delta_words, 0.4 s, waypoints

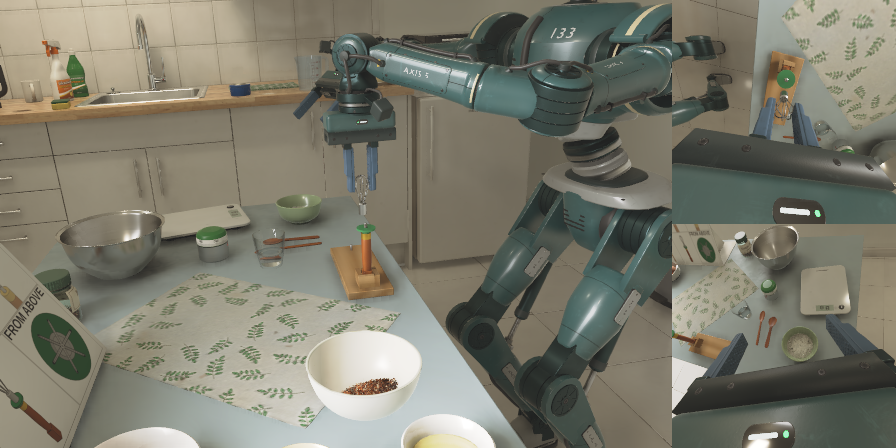R -64 202 1282, -66 61 -43, -55 0 84, 110. L 30 261 913, 0 100 -1, -99 0 -16, 24. Base. Camera 450, -2 34 94, 100 5 0

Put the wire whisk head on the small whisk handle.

R right 0 L right 3 down 4 near 21 tipaway 0 close 4 B500500500
